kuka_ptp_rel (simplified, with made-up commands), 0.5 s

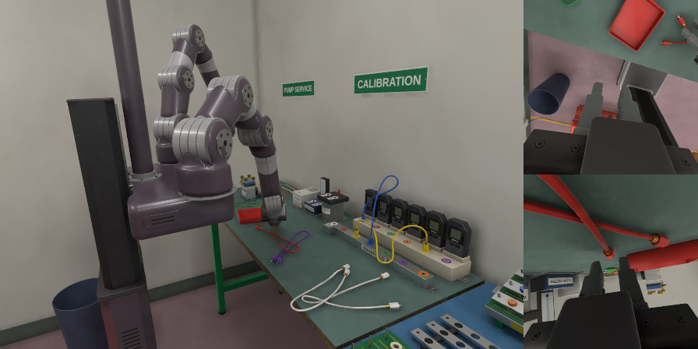R joints -40 54 61 50 151 36 9, 416 195 40, 36 67 -65, -88 47 0, 23. L joints 42 15 7 125 0 34 -36, 295 397 303, 0 0 -100, 10 -99 0, 23. Torso joints 819. Base. Camera -95 -831 533, 40 88 -25, 90 -42 -5

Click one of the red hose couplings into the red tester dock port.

R: PTP_REL {A1 -0.68, A2 6.91, A3 -4.06, A4 -4.93, A5 -0.52, A6 -1.90, A7 1.45}
L: PTP_REL {A1 -0.01, A2 -0.06, A3 0.01, A4 0.07, A5 0.00, A6 -0.02, A7 0.01}
